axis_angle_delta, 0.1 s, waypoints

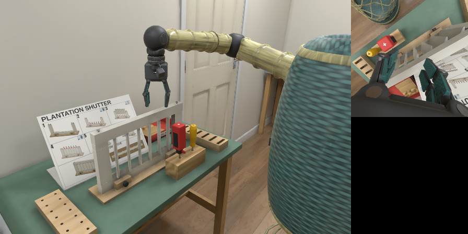R 637 -39 320, 0 1 -100, 86 50 1, 61. Base. Camera 113 673 623, 48 -78 -39, -85 -53 0

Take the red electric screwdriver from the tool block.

position: -4.2 -1.8 0.0; rotation: -0.02 0.00 1.00 16.7
base: 0.0 0.0 0.0
